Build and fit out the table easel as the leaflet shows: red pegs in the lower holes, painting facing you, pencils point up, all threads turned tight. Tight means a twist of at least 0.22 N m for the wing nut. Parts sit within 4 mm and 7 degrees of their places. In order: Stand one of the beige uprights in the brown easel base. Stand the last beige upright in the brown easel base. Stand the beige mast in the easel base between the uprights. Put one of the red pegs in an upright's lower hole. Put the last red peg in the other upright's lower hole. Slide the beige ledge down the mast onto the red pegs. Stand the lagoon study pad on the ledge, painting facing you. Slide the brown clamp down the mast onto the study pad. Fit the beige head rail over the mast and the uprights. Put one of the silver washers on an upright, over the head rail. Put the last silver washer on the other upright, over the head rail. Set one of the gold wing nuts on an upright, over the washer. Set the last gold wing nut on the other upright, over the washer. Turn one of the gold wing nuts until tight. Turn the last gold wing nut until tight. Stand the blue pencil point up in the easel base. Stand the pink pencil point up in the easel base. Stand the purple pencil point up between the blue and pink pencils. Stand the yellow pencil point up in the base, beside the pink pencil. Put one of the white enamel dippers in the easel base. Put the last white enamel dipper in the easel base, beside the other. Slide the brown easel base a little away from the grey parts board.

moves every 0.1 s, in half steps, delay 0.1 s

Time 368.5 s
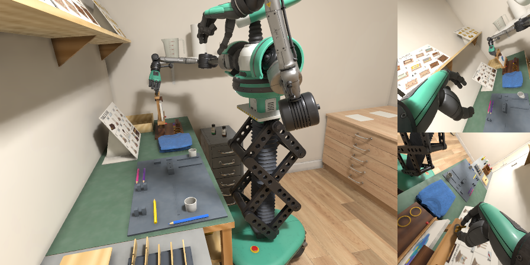C520 R427559626479597511504512401006t515532624i516562625m507544574r490540566l479539560e515517644 L511495440463587534563550441056t515489624i523417626m506418626r490460566l479461559e567544406

R499496498496612495500
R496496498493614490500
R494498499489614488500
R494498502486612488500
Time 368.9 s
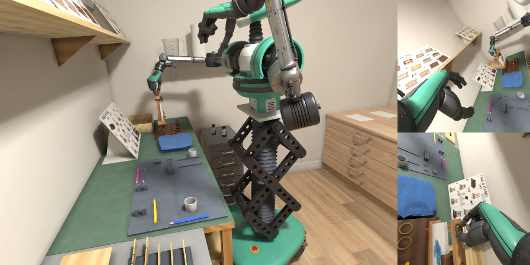C520 R427559627497598518434511426007t514531624i515563626m507544574r490540566l479539560e525516649 L511495440463587534563550441056t515489624i523417626m506418626r490460566l479461559e567544406

R495498504482612489500i500498500
R498498507477612492500
R498498507475612496500t502501501
R500500507476612501500
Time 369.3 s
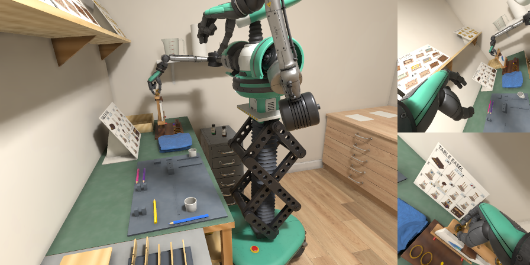C520 R427559627510599503402510482007t514531624i515563626m507544574r490540566l479539560e527516650 L511495440463587534563550441056t515489624i523417626m506418626r490460566l479461559e567544406

R502500506478612504500
R505500504480612507500i500498499
R505500504483612510500t502502499
R506500501488612511500e475500494
